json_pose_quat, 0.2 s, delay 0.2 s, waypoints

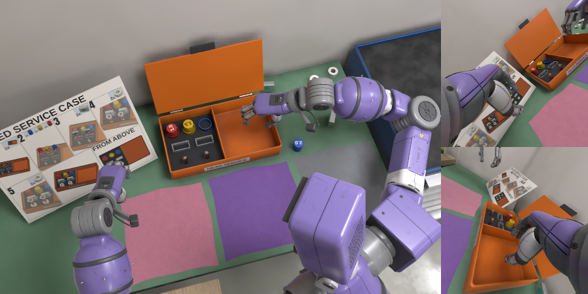R 534 -152 128, 19 17 -97, 72 64 25, 48, tips 15 15 124, 24 78 125, 6 79 125, -10 40 66. L 590 258 203, 13 -12 -98, -75 64 -18, 37, tips 15 -20 124, 21 -73 126, 4 -73 125, -12 -73 121. Base. Camera 114 297 1300, 33 -25 -91, -64 -77 -3
{"right": {"position": [0.534, -0.152, 0.128], "rotation": [0.051, 0.406, 0.905, 0.115], "gripper": 0.048, "thumb": [0.015, 0.015, 0.124], "index": [0.024, 0.078, 0.125], "middle": [0.006, 0.079, 0.125], "ring": [-0.010, 0.040, 0.066]}, "left": {"position": [0.590, 0.258, 0.203], "rotation": [0.035, -0.418, 0.904, -0.080], "gripper": 0.037, "thumb": [0.015, -0.020, 0.124], "index": [0.021, -0.073, 0.126], "middle": [0.004, -0.073, 0.125], "ring": [-0.012, -0.073, 0.121]}, "base": [0.000, 0.000, 0.000]}

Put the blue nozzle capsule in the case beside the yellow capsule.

{"right": {"position": [0.480, -0.200, 0.122], "rotation": [0.049, 0.401, 0.908, 0.114]}, "left": {"position": [0.590, 0.258, 0.202], "gripper": 0.038}}
